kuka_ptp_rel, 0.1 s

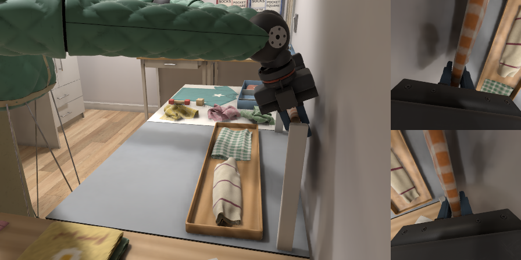R joints 94 49 -99 75 -94 61 -58, 1018 -444 242, 41 6 -91, 91 -10 40, 19. L joints 91 -4 -95 48 -101 65 -42, 1040 -243 242, 39 -15 -91, -91 10 -41, 19. Torso joints 718. Base. Camera 875 -1063 494, -11 92 -38, 99 12 -1

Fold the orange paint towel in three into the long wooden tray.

R: PTP_REL {A1 -0.06, A2 -0.17, A3 0.03, A4 -0.31, A5 0.08, A6 -0.01, A7 -0.16}
R: GRIP(14.9)
L: PTP_REL {A1 0.02, A2 -0.07, A3 0.03, A4 -0.17, A5 0.06, A6 0.04, A7 -0.12}
L: GRIP(14.8)
